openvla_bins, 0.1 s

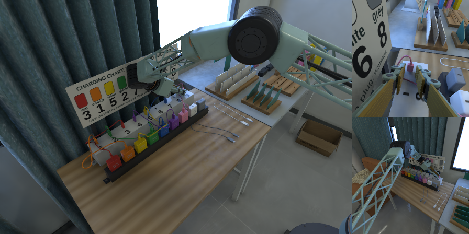R 23 -145 1111, 53 6 84, 73 47 -49, 29. Camera 744, -2 -75 -66

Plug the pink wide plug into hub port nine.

121 127 119 128 128 128 42
